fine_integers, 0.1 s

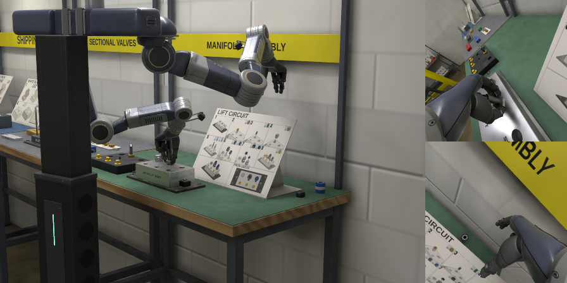R 604 -331 351, 0 0 -100, 100 -9 0, 96, tips 15 -12 123, 24 105 124, 6 106 125, -10 40 66, -21 39 60. L 419 -2 87, 0 0 -100, -37 -93 0, 26, tips 15 -26 124, 24 -67 126, 6 -67 125, -10 -40 61, -21 -39 55. Base. Camera -1381 -1355 571, 83 53 -18, 54 -84 0
60383,-33074,35078,23231,21140,4,9600,1507,-1227,12300,2396,10539,12435,609,10632,12533,-1007,4030,6629,-2139,3867,5991,41899,-165,8690,30828,-5947,-13,2603,1506,-2614,12428,2430,-6709,12555,640,-6725,12542,-958,-3996,6114,-2062,-3928,5541,0,0,0

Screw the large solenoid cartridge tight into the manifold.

60365,-33085,35095,23231,21142,5,9600,1492,-1200,12307,2402,10541,12434,614,10632,12533,-1013,4049,6623,-2154,3892,5981,41815,-168,8629,30640,-6884,-32,1160,1606,-3617,12177,2331,-6211,12405,639,-6278,12340,-964,-4001,5943,-2065,-3926,5341,-5,18,1
